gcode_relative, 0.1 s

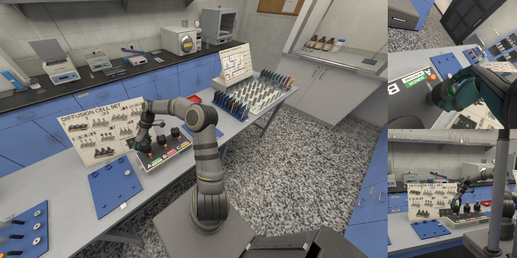R 483 65 129, 1 0 -100, -27 96 -1, 47, tips 13 9 104, 18 69 105, 3 69 105. Base. Camera 3 109 697, 54 -42 -73, -61 -79 0

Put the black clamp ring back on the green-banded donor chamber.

G91 G1 X-0.4 Y0.4 Z0.1 A0.0 B0.1 C-10.9 S31.8
